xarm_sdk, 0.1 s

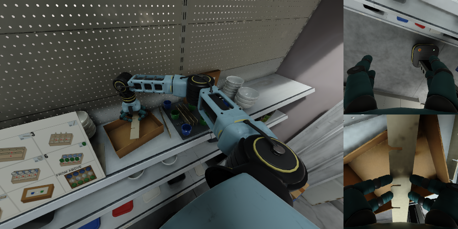R 568 -200 94, 0 -1 -100, -49 -87 1, 28, tips 18 -21 109, 19 23 109, -19 21 109, -19 -22 109. L 342 441 124, 0 0 -100, 0 -100 0, 112, tips 19 66 131, 19 -66 131, -19 -66 131, -19 66 131. Base. Head -42 43. Camera 115 -54 544, 54 -49 -69, -67 -74 0
right.set_servo_cartesian([567.6, -200.3, 93.8, 179.6, 0.0, -29.5])
right.set_gripper_position(209)
right.move_thumb(18.4, -21.1, 109.1)
right.move_index(18.6, 22.7, 108.6)
right.move_middle(-18.6, 21.4, 109.3)
right.move_ring(-18.6, -22.3, 108.9)
left.set_servo_cartesian([341.9, 441.0, 124.0, 179.9, 0.1, 0.0])
left.set_gripper_position(850)
left.move_thumb(18.6, 66.1, 131.0)
left.move_index(18.6, -66.1, 131.0)
left.move_middle(-18.6, -66.1, 131.0)
left.move_ring(-18.6, 66.1, 131.0)
base.move(0.0, 0.0, 0.0)
head.move(-42.0, 43.3)

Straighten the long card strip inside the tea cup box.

right.set_servo_cartesian([566.3, -206.7, 94.3, 179.7, 0.5, -20.1])
right.set_gripper_position(98)
right.move_thumb(18.3, -17.5, 107.4)
right.move_index(18.6, 19.2, 107.4)
right.move_middle(-18.6, 16.5, 106.9)
right.move_ring(-18.6, -18.1, 107.3)
left.set_servo_cartesian([341.8, 441.2, 123.9, 179.9, 0.2, 0.0])
base.move(-0.1, 0.0, 0.0)
